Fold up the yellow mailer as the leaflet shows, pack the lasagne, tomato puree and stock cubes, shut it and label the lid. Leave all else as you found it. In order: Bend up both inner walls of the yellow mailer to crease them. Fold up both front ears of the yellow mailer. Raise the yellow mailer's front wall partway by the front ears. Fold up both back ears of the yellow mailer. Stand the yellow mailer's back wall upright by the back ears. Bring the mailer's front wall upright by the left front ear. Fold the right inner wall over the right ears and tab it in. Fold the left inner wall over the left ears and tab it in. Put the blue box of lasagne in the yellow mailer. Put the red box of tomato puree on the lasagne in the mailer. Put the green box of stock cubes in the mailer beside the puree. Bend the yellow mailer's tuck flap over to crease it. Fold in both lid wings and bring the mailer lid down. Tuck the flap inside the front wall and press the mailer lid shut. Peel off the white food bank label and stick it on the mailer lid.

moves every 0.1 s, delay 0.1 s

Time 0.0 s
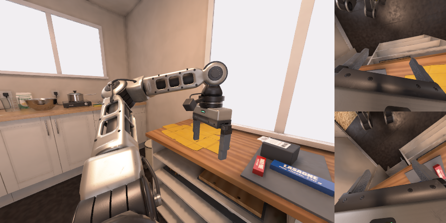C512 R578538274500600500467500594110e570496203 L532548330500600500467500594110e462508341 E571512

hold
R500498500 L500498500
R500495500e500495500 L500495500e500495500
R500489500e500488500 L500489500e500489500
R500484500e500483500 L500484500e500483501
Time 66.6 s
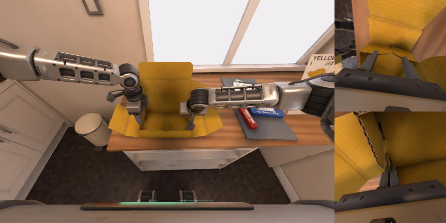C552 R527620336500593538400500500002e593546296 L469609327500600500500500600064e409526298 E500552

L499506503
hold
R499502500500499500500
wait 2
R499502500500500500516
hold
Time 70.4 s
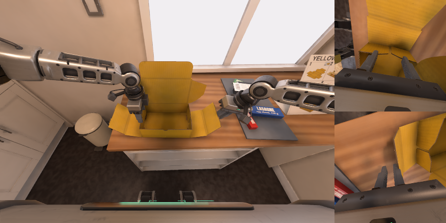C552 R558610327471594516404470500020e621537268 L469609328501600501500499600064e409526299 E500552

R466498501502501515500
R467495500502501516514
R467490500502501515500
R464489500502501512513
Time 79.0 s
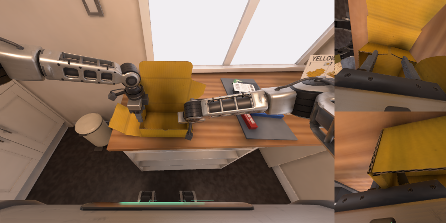C552 R529625331512591540401514499029e588549298 L469609329500600501500499600064e410526299 E500552

R498494502503501505504
R498493502
R498496502
R499499501501500500500
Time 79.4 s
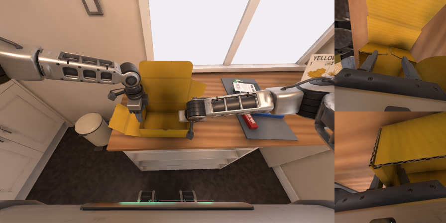C552 R528623331508591541400509500033e591549297 L469609329500600501500499600063e410526299 E500552

hold
hold
hold
R498499501500500505500 L498487499499498500500
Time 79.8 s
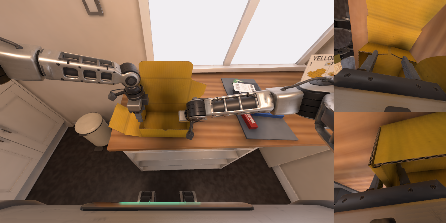C552 R528623331508590542400509500033e591549297 L469609329500600501500499600063e410526299 E500552

R496498501500500509486 L496471499499495500500
R498500500500501507500e507498496 L494470499500490499500
R499503499500500502487 L491482497500485498494
R500503500500500500500 L489492498500482497500
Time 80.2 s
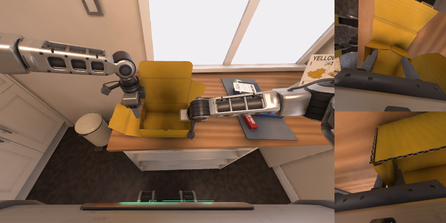C552 R527623331500591542400500501009e594548295 L467599328501600500489500599064e406522297 E500552

L489496499500481497495e489496492
L490497499500482497500
R500503500500500500497 L490497498500482497495
R500503500500500500504 L489497499500481498500
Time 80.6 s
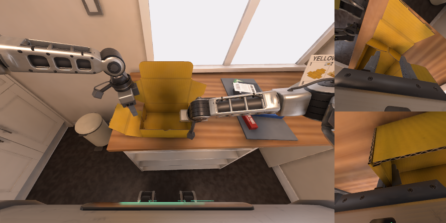C552 R527623331500591542400500500009e594548295 L463597327505600501465501594053e401520292 E500552

L489497499499482498495
L489497499499482497500
L488497499500482497495
L488498500500482498500
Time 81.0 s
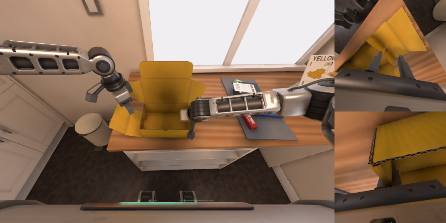C552 R527623331500591542400500500009e594548295 L458596327509600503438503578038e395521288 E500552

L487499500500482498495
L486500500500482498500e490498489
L484500500500482497496
L483501501500481497500
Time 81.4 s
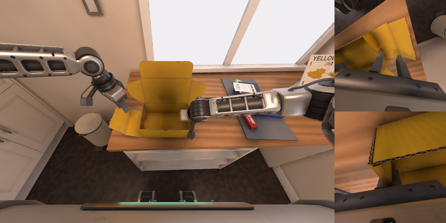C552 R527623331500591542400500500009e594548295 L452595326511599506419506558029e390520283 E500552

L482502502500481498496
L482503502499482498500
L481504502500482497496
L480504502500482497500
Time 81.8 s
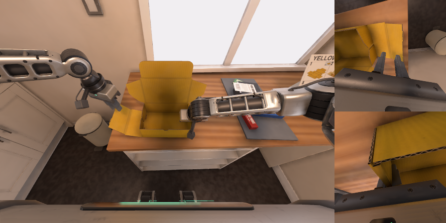C552 R527623331500591542400500500009e594548295 L444596327513599509406509533021e385522277 E500552

L479505502500482498496
L477510503500482498500
L475518503500484497497
L481532502500490495500e495509492
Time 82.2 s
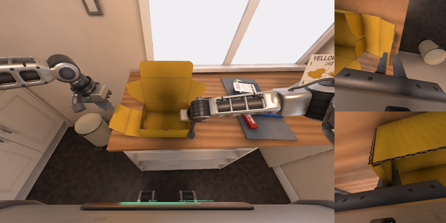C552 R527623331500591542400500500009e594548295 L434599328514598513401513507014e380524270 E500552

L490541501500496495500
L496528500500500497500
L499510500
L500501500500500500500
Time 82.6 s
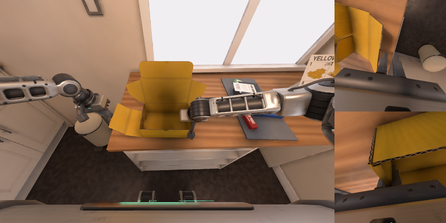C552 R527623331500591542400500500009e594548295 L430612328519597514402519501014e379529269 E500552

hold
hold
L515496500501500495500
L530494500502500490506
L536497499502499487500
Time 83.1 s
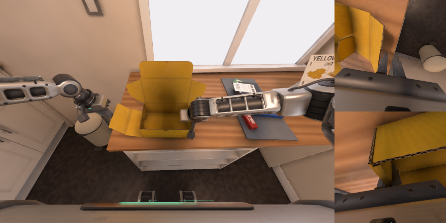C552 R527623331500591542400500500009e594548295 L432611328522597514402522501014e379529269 E500552

L536500499502499486508
L534499499501500485500
L533496500502500484514
L532492500502499485500e501503502
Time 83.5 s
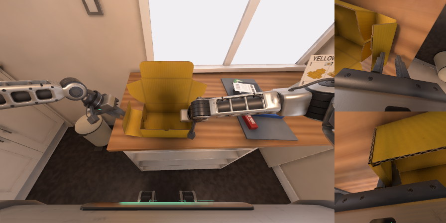C552 R528623331501591542400500500009e594548295 L447610328541590517409541500028e380532270 E500552

L534488500502498487513
L538489500503498492500
L540494500503498497505
L536499500503498500500
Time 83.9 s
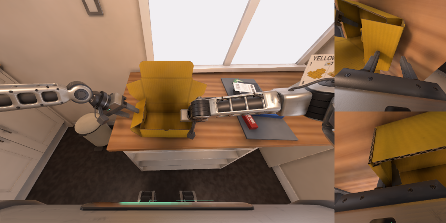C552 R528623331501591542400500500009e594548295 L462606328556580522418557500055e382533273 E500552

L529503500504498501500
L516508500503498507500e516499519
L504511501502499515492
L499513502502499518500
